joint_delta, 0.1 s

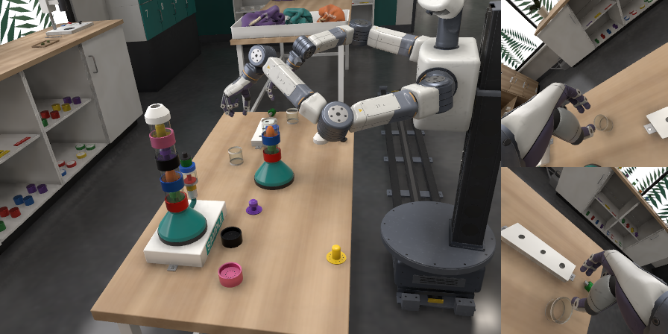R joints 102 18 -95 80 -108 68 -124, 660 0 121, 0 0 -100, 98 20 0, 52, tips 15 13 124, 24 80 126, 7 80 126, -10 40 66, -22 39 59. L joints 83 39 -49 72 48 -92 32, 702 338 191, 0 0 -100, -97 -24 0, 30, tips 15 -24 124, 24 -69 125, 6 -69 125, -10 -40 66, -21 -39 60. Torso joints 457. Camera 95 1601 756, 37 -79 -49, -93 -37 -10

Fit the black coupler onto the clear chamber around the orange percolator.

R504499504497505505495499t500500500i500501500m500500500r500500500l500500500 L508496501494500495496499t500500500i500500500m500501500r500500500l500500500 T479
